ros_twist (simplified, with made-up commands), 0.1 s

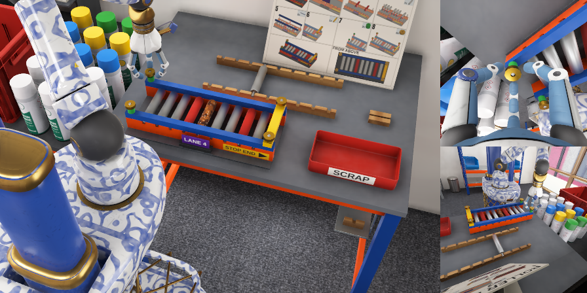R 466 101 104, -1 0 -100, -90 -44 1, 40, tips 0 -28 146, 24 14 146, -24 14 146. Base. Camera -529 -518 1077, 61 25 -75, 36 -93 -1

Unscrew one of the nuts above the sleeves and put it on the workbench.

twist: {linear: {x: 0.001, y: 0.004, z: -0.003}, angular: {x: 0.01, y: -0.01, z: -1.94}}
gripper: {position: 0.040}
thumb: {thumb_x: 0.000, thumb_y: 0.000, thumb_z: 0.000}
index: {index_x: 0.000, index_y: 0.000, index_z: 0.000}
middle: {middle_x: 0.000, middle_y: 0.000, middle_z: 0.000}
cmd_vel: {linear: {x: 0.000, y: 0.000}, angular: {z: 0.00}}
